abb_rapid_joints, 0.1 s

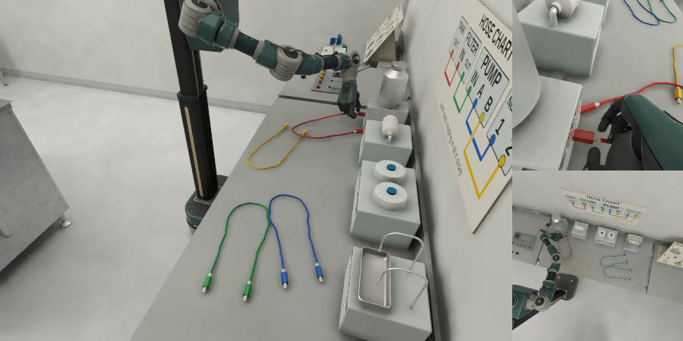R joints 65 -5 -81 47 35 -98 163, 653 35 41, 41 9 -91, -18 -97 -18, 13, tips 18 27 107, 18 66 108, 6 44 71, -10 40 63, -21 39 59. Torso joints 774. Base. Camera 622 -1171 687, -25 73 -64, 95 32 -2
MoveAbsJ [65.5,-5.0,-80.6,47.4,34.9,-98.3,162.6], vmax, fine, tool0;
g_MoveTo 12.5;
Set_thumb [18.0,27.5,106.7];
Set_index [17.5,66.3,107.5];
Set_middle [6.3,43.7,70.6];
Set_ring [-10.2,40.3,63.2];
Set_little [-21.4,39.2,58.6];
Set_torso [774.0];
Set_base [0.0,0.0,0.0];

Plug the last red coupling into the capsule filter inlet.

MoveAbsJ [65.5,-5.0,-80.6,47.4,34.9,-98.4,162.6], vmax, fine, tool0;
Set_thumb [17.0,27.5,106.7];
Set_index [17.5,65.3,107.5];
Set_middle [6.3,43.7,74.2];
Set_ring [-9.9,40.2,64.4];
Set_little [-21.1,39.3,59.0];
Set_base [0.2,0.0,0.0];
